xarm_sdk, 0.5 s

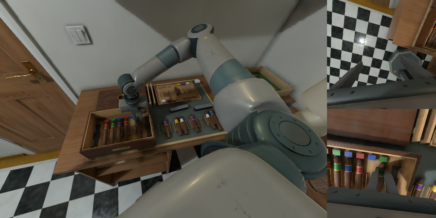R 505 -159 868, 0 0 -100, -42 -91 0, 18. L 483 376 1102, 0 0 -100, 0 -100 0, 128. Base. Head -37 50. Camera 117 -45 1435, 51 -38 -77, -60 -80 0
right.set_servo_cartesian([505.5, -159.2, 868.4, 179.8, 0.0, -24.7])
right.set_gripper_position(121)
left.set_servo_cartesian([483.0, 375.8, 1101.9, 180.0, 0.1, 0.1])
left.set_gripper_position(850)
base.move(0.0, 0.0, 0.0)
head.move(-36.7, 50.4)

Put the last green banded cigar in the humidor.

right.set_servo_cartesian([505.5, -159.2, 889.0, 179.7, 0.0, -24.7])
right.set_gripper_position(147)
left.set_servo_cartesian([483.0, 375.8, 1102.0, 180.0, 0.0, 0.1])
head.move(-36.6, 50.4)
